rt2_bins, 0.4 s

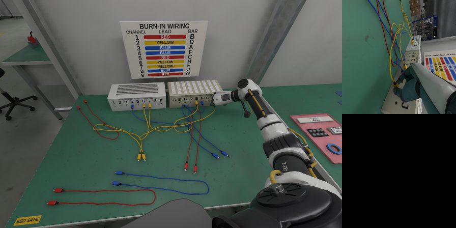R 533 -546 872, 57 -20 -80, 33 94 0, 0, tips 16 37 124, 16 59 125, 7 45 63, -11 43 56, -22 42 51. Base. Head -25 44. Camera 87 -41 1435, 62 -30 -73, -42 -91 2

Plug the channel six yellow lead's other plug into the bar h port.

0 127 128 129 128 128 128 254 128 128 128 128 128 128 128 128 128 128 128 128 128 128 128 128 128 128 128 128
